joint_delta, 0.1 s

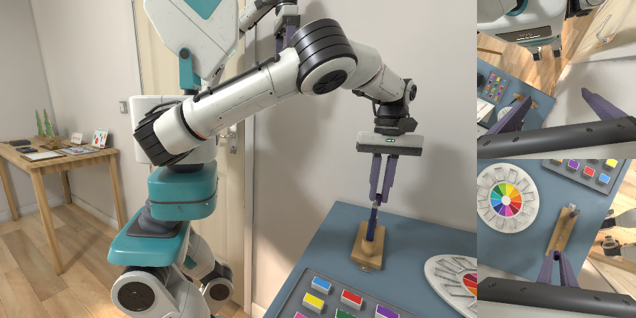R joints 119 20 -126 68 -55 79 151, 567 -169 120, 0 0 -100, -90 43 0, 15. L joints 161 8 -125 58 -22 115 -137, 361 92 463, 0 0 -100, 0 100 0, 128. Torso joints 284. Base. Camera 179 -683 360, 4 97 -25, 100 -4 0

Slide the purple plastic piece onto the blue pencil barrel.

R536503515480516555486485 B500500500
